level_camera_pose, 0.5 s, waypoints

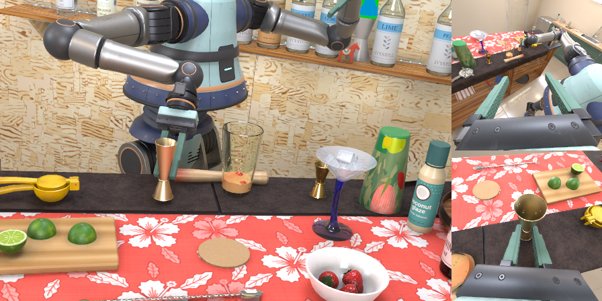R -73 511 1098, -11 69 -71, -99 0 15, 21. L 268 223 1620, -57 45 -69, -82 -32 47, 80. Camera 576, 4 38 92, 100 -10 0
R482628524489569429401500515021 L567556655443545431418468547080

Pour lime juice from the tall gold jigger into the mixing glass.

R482631524489569429401500515000
